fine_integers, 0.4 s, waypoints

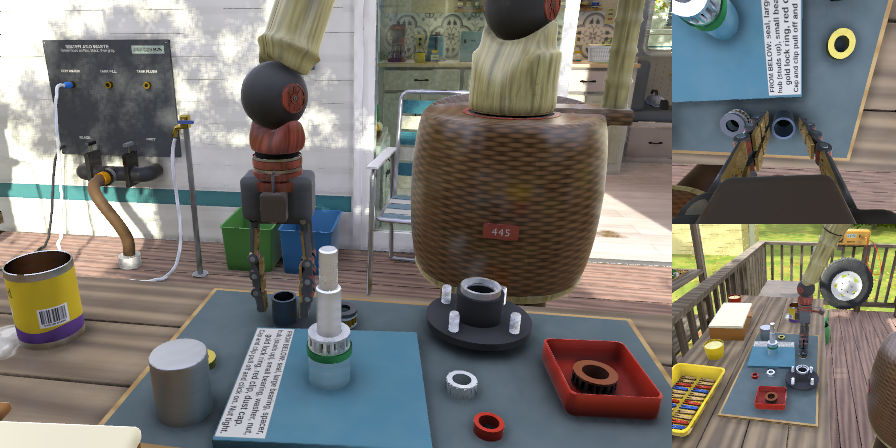R 504 -291 48, 0 0 -100, 21 -98 0, 48. Camera 1137 -26 400, -90 -27 -34, -28 96 -1
50443,-29097,4796,-31223,-3389,15,4816

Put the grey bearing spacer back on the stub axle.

50465,-28981,4798,-31254,-3386,18,2816
